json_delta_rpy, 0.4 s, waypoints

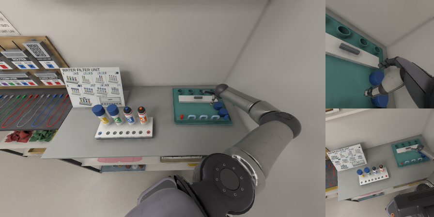R 384 -625 113, 0 1 -100, 43 -90 0, 68, tips 13 -1 105, 20 80 105, 5 80 105, -8 34 55. Base. Head -31 52. Camera 114 -42 691, 53 -32 -78, -51 -86 0

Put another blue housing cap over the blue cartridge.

{"arm": {"position": {"x": -25.0, "y": -74.1, "z": -40.2}, "rotation": {"roll": -0.4, "pitch": 0.1, "yaw": -2.4}, "thumb": {"thumb_x": 0.2, "thumb_y": 0.8, "thumb_z": 0.0}, "index": {"index_x": 0.0, "index_y": 0.1, "index_z": 0.0}, "middle": {"middle_x": -0.3, "middle_y": -0.7, "middle_z": 0.0}, "ring": {"ring_x": 0.0, "ring_y": 0.0, "ring_z": -0.6}}, "base": {"forward": -0.1, "left": 0.0, "turn_left": 0.0}}
